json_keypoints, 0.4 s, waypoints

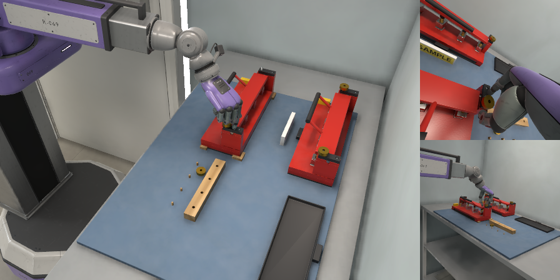R 708 99 127, -1 0 -100, 97 -26 -1, 16, tips 15 23 121, 16 73 123, 6 34 82, -9 31 75, -18 31 67. Base. Camera 1026 -629 820, -33 64 -69, 89 46 0
{"arm": {"points": [709.2, 99.3, 246.6, 690.6, 103.6, 126.8, 725.1, 94.3, 126.4], "thumb": [14.9, 22.9, 121.4], "index": [15.6, 73.1, 123.1], "middle": [6.3, 34.3, 82.0], "ring": [-8.5, 30.8, 75.0], "little": [-17.9, 31.1, 66.6]}, "base": [0.0, 0.0, 0.000]}

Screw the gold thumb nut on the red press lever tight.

{"arm": {"points": [709.3, 98.0, 247.0, 694.8, 86.8, 127.1, 722.7, 108.7, 126.9], "thumb": [15.0, 22.9, 121.4], "index": [15.9, 73.6, 123.0], "middle": [6.5, 35.5, 86.0], "ring": [-8.6, 31.3, 77.3], "little": [-17.9, 32.2, 69.2]}}
